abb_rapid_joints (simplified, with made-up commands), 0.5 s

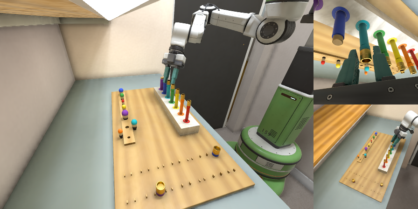R joints 73 101 -101 132 84 -48 16, 798 -52 1052, 32 33 -89, -71 71 1, 28. Torso joints 466. Camera 1030 531 1293, -24 -83 -51, -96 28 1
MoveAbsJ [73.5,101.1,-101.1,132.2,83.7,-47.7,16.2], v10, fine, tool0;
g_MoveTo 28.2;
Set_torso [466.3];

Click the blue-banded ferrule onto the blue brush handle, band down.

MoveAbsJ [64.2,107.9,-90.0,132.5,94.4,-60.1,29.8], v200, fine, tool0;
g_MoveTo 36.2;
